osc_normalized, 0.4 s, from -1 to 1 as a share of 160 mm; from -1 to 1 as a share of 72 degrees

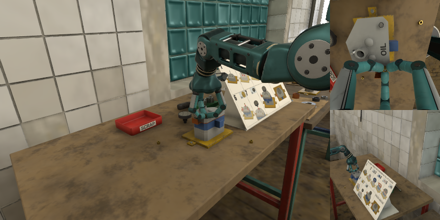R 542 -81 90, 0 0 -100, -89 46 0, 8, tips 0 -12 135, 11 6 136, -10 6 136. Base. Camera 101 353 346, 79 -51 -34, -56 -83 -8

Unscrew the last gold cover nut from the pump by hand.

[0.005, -0.001, -0.001, -0.001, 0.001, -0.670, 0.83, 0.000, -0.009, 0.000, 0.007, 0.005, 0.001, -0.013, 0.009, -0.003, 0.000, 0.000, 0.000]
